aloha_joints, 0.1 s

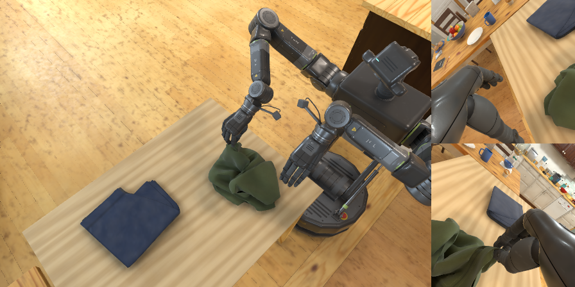R joints -14 118 28 125 61 -47 71, 519 -299 950, 25 0 -97, 97 -1 25, 0, tips 16 36 124, 22 50 126, 4 48 126, -12 47 122, -27 49 110. L joints 129 10 -82 88 82 -97 77, 503 -41 1084, 0 0 -100, -100 0 0, 96, tips 15 12 123, 21 -106 124, 4 -106 125, -13 -107 122, -28 -104 102. Torso joints 171. Base. Camera 1005 124 1965, -36 -39 -85, -72 69 -1
[2.260, 0.183, -1.424, 1.538, 1.431, -1.687, 1.338, 1.00, 0.015, 0.012, 0.123, 0.021, -0.106, 0.124, 0.004, -0.106, 0.125, -0.013, -0.107, 0.122, -0.028, -0.104, 0.102, -0.252, 2.055, 0.491, 2.187, 1.066, -0.823, 1.245, 0.00, 0.016, 0.036, 0.124, 0.022, 0.050, 0.126, 0.004, 0.048, 0.126, -0.012, 0.047, 0.122, -0.027, 0.049, 0.110, 0.171, 0.000, 0.000, 0.000]

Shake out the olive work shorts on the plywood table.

[2.260, 0.183, -1.424, 1.538, 1.431, -1.687, 1.338, 1.00, 0.015, 0.012, 0.123, 0.021, -0.106, 0.124, 0.004, -0.106, 0.125, -0.013, -0.107, 0.122, -0.028, -0.104, 0.102, -0.181, 2.040, 0.500, 2.169, 1.121, -0.804, 1.169, 0.00, 0.021, 0.078, 0.100, 0.017, 0.024, 0.111, 0.005, 0.034, 0.118, -0.012, 0.047, 0.122, -0.027, 0.050, 0.110, 0.171, 0.000, 0.000, 0.000]
